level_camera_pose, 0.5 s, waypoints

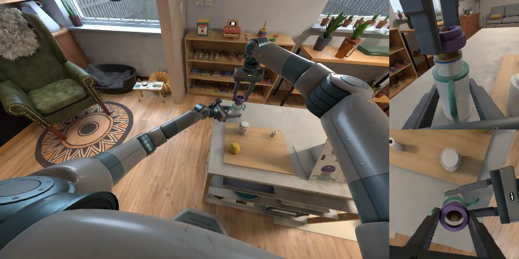R 257 464 602, 0 100 0, -100 0 4, 57. L 260 567 602, 87 34 35, 38 0 -93, 59. Base. Camera 621, 0 78 63, 100 0 0
R564616400500600500400500504057 L565642401587534535538500407059 B500500500

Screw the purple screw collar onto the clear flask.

R564618400500600500400500504047 L565642401587535535538500407049
